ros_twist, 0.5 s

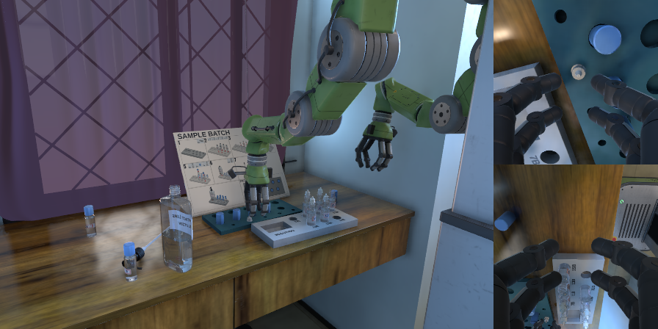R 418 -260 921, -2 20 -98, -100 -5 1, 30, tips 18 -23 146, 18 23 146, -18 23 147, -18 -23 147. L 505 141 802, 0 1 -100, 96 -28 0, 27, tips 18 21 147, 18 -22 147, -18 -21 147, -18 21 147. Base. Camera -347 646 1206, 85 -47 -25, -48 -88 1

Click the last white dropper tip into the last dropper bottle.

right_twist: {linear: {x: 0.000, y: 0.000, z: 0.000}, angular: {x: 0.00, y: 0.00, z: 0.00}}
right_gripper: {position: 0.029}
right_thumb: {thumb_x: 0.000, thumb_y: 0.000, thumb_z: 0.000}
right_index: {index_x: 0.000, index_y: 0.000, index_z: 0.000}
right_middle: {middle_x: 0.000, middle_y: 0.000, middle_z: 0.000}
right_ring: {ring_x: 0.000, ring_y: 0.000, ring_z: 0.000}
left_twist: {linear: {x: 0.003, y: 0.000, z: -0.041}, angular: {x: 0.00, y: 0.00, z: 0.00}}
left_gripper: {position: 0.027}
left_thumb: {thumb_x: 0.000, thumb_y: 0.000, thumb_z: 0.000}
left_index: {index_x: 0.000, index_y: 0.000, index_z: 0.000}
left_middle: {middle_x: 0.000, middle_y: 0.000, middle_z: 0.000}
left_ring: {ring_x: 0.000, ring_y: 0.000, ring_z: 0.000}
cmd_vel: {linear: {x: 0.000, y: 0.000}, angular: {z: 0.000}}
